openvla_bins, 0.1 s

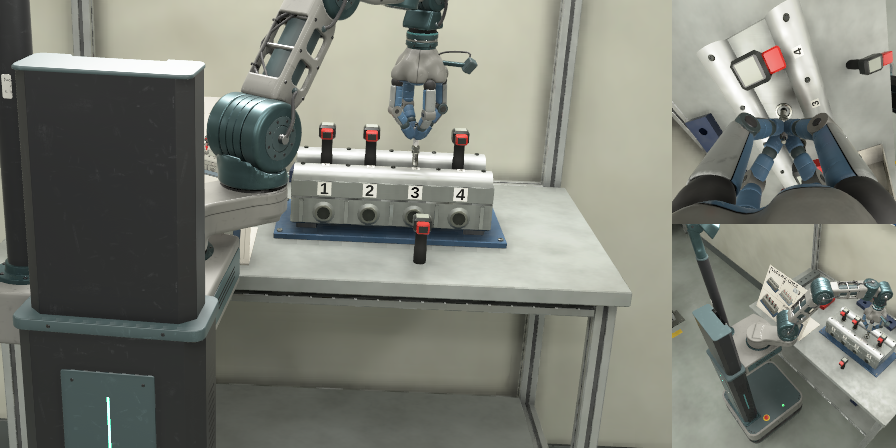R 154 -180 1916, -4 94 33, -94 8 -34, 3, tips 0 -11 157, 11 0 157, 0 11 157, -11 0 157. Base. Camera 660, 4 -94 -33

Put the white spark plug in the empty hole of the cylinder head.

127 130 129 128 128 128 0 128 128 128 128 128 128 128 128 128 128 128 128 128 128 128
